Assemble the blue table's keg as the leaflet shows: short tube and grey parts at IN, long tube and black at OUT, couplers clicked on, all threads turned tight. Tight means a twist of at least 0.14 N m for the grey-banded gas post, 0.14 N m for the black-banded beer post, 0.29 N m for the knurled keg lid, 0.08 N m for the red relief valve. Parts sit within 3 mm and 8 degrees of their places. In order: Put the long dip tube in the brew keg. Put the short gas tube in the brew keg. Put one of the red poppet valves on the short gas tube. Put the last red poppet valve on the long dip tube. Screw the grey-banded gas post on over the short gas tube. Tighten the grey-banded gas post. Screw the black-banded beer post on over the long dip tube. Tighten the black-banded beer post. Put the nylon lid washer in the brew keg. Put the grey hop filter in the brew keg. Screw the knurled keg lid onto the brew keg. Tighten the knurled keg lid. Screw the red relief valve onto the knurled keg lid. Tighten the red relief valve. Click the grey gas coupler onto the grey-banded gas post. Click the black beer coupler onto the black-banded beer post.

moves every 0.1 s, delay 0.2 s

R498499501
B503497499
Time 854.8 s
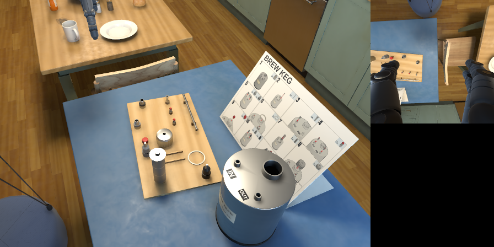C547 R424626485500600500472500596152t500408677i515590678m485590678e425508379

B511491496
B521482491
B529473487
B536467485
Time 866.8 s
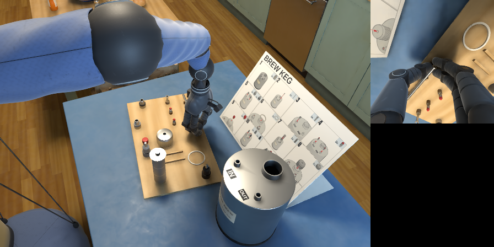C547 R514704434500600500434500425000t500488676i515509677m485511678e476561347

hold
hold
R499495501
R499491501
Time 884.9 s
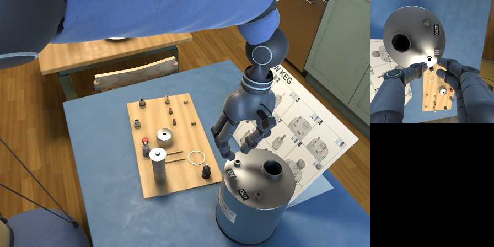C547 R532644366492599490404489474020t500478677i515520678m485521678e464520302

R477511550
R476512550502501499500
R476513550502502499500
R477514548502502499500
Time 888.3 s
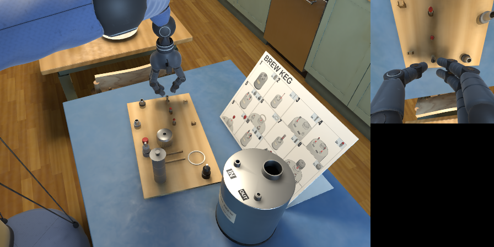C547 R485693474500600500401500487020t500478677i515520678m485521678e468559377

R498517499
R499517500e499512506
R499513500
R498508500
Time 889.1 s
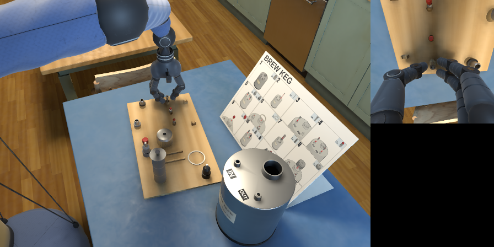C547 R484702474500600500401500487020t500478677i515520678m485521678e468564378

hold
Rt500506500i500496500m500495500
Rt500506500i500495500m500495500
Rt500506500m500495500
Rt500506500i500496500m500495500
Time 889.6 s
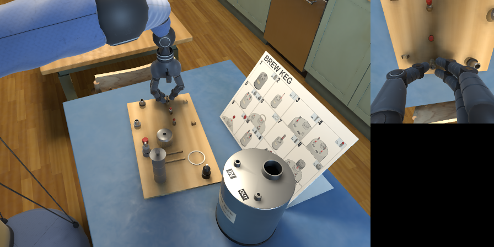C547 R484702474500600500401500487011t500483677i515517678m485517678e468564378

Rt500506500i500495500m500495500
Rm500495500
Rt500502499i500499500m500499500
Rt500503498i500498499m500499499
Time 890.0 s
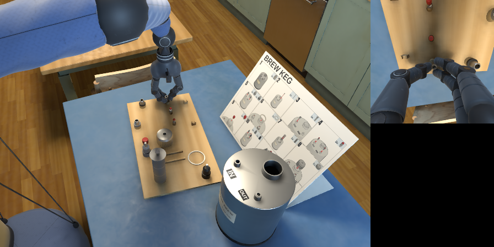C547 R484702474500600500401500487000t500490677i515513678m485511678e468564378

hold
Rt500505498i500495498m500498499
hold
hold
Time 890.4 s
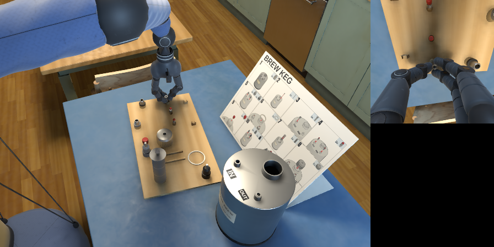C547 R484702474500600500401500487000t500490677i515513679m485509678e468564378

R499491501
R499482500
R502472494
R505466487
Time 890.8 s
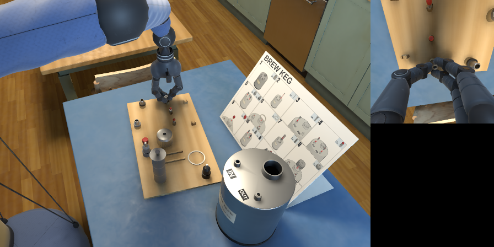C547 R484701474500600500401500487000t500491677i515512678m485507677e468564378

R511462477500501501500
R514461468500502501500
R518463461499503501500e506475464
R519466460499503501500e504475465
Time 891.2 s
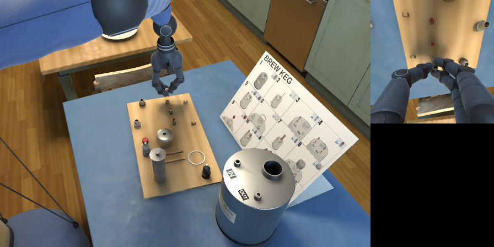C547 R487687469500600500401500487000t500492677i515512678m485508677e470554370

R519468460499503502500
R519469459499503502500
R520470458499503501500
R520472457499503501500
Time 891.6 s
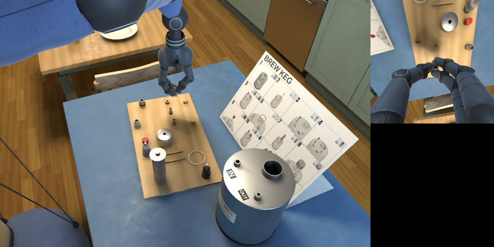C547 R495673451499600500400499492000t500492677i515512678m485508677e472543353

R520473457499503501500e499484464
R520474456499503501500e497483466
R521474456499503501500e496485466
R520475456499503501500e496488467
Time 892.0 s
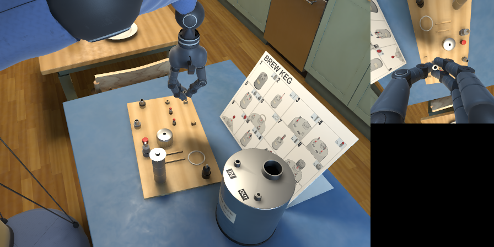C547 R505660430497600500400497497000t500492677i515512678m485508677e472533332

R521476456499503501500e496490468
R521477455499503501500e495490470
R521478455499503501500e494491471
R521479454499503501500e494491473
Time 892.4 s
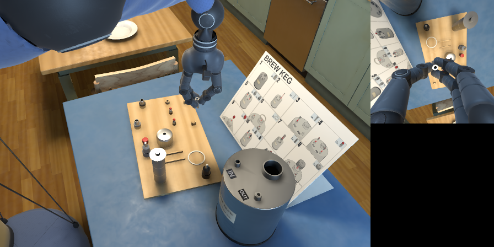C547 R515650410496600500400496501000t500492677i515512678m485508677e469527316

R521481454499503501500t500502499e494493474
R522482454500503501500e494494476
R522486453499503501500
R522489454499503501500
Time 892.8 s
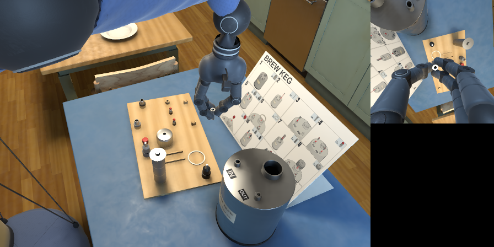C547 R523642393494600500400494505000t500492677i515512678m485508677e467524306

R519496459
R515503467499502500500
R508508480
R503509492499501500500
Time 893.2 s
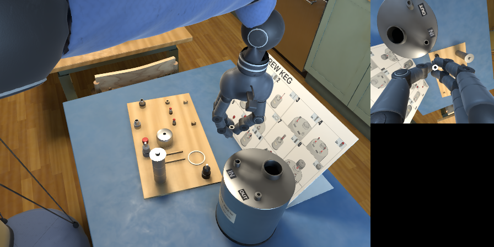C547 R534638371493600500401493509000t500491677i515512678m485507677e464524295

R500505499
hold
hold
hold
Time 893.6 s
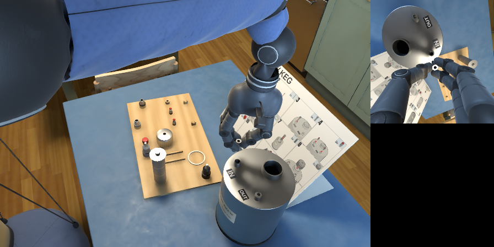C547 R536642367492600499401492511000t500491677i515512678m485507677e465525294

hold
hold
hold
hold
R498498502
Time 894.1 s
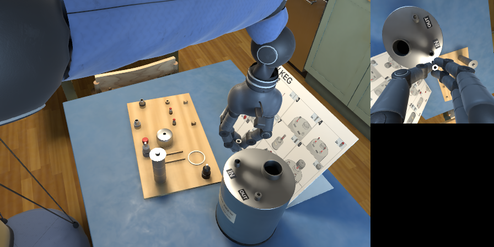C547 R536642367492600499401492511000t500491677i515512678m485507677e465525294

hold
R498499502
hold
hold
hold
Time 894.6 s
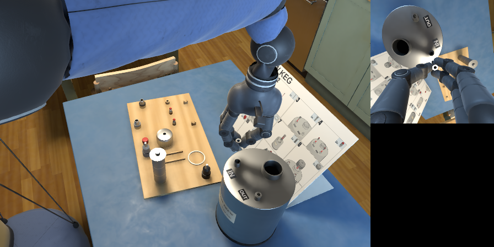C547 R536642367492600499401493511000t500491677i515512678m485507677e465525294

R499499499
R499499497
R499500496500500501500
R499500496
R500501496500500501500
